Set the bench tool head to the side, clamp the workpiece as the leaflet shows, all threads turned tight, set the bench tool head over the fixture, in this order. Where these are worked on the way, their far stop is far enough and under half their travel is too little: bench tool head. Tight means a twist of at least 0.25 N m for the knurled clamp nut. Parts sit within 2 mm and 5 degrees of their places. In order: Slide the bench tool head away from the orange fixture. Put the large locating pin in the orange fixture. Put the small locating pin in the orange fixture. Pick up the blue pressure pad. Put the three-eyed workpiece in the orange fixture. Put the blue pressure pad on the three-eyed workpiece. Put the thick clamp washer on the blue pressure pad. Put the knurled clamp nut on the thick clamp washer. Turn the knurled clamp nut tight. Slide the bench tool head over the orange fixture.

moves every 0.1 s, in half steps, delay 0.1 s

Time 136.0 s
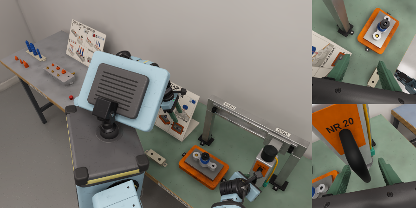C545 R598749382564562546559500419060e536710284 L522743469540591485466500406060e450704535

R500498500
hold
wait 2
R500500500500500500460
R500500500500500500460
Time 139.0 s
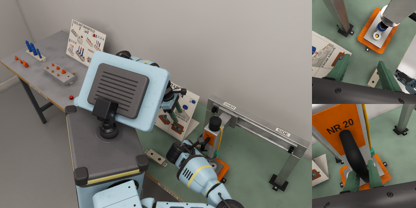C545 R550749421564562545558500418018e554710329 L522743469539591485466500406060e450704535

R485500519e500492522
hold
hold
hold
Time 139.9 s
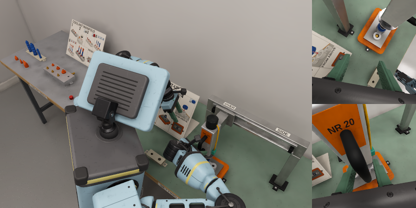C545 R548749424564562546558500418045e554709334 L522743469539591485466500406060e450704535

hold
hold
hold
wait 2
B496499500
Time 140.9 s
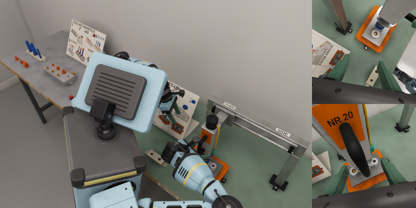C545 R544749421564562545558500418070e549709330 L518744466539591485466499406060e445704531

B450486500
B457489500
B469492500
B485496500
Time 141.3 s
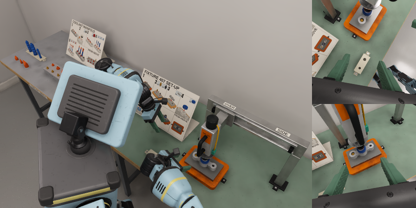C545 R524748406564561546558500418070e531709317 L497743452540591486465500406060e427703518

hold
hold
hold
hold
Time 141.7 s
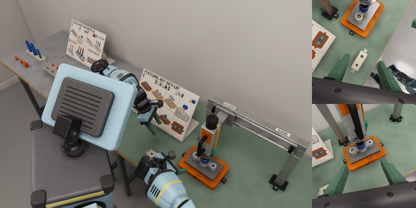C545 R521749405564562546558500418070e528709315 L495743450539591485466500406060e424703516

hold
hold
hold
hold
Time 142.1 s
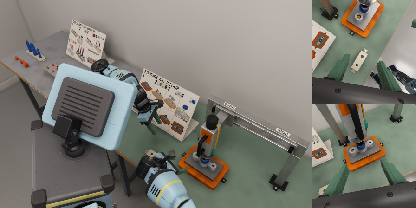C545 R521748404564562546558500418070e528709315 L495743450540591485466500406060e424703516

hold
hold
hold
hold
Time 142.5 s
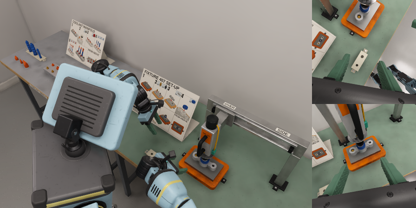C545 R521749405564562546558500418070e528709315 L495743450540591485465500406060e424703516

hold
hold
hold
hold
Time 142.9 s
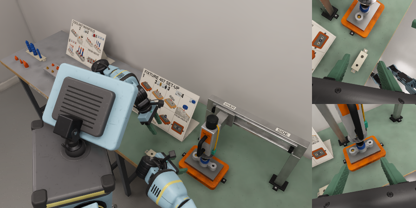C545 R521749405564562546558500418070e528709315 L495743450539591485465500406060e424703516

hold
hold
hold
hold
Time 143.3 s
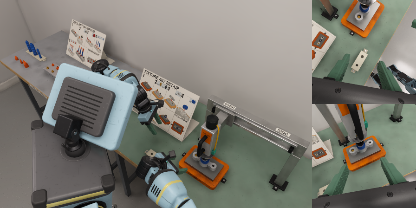C545 R521749405564562546558500418070e528709315 L495743450539591485465500406060e424703516

done
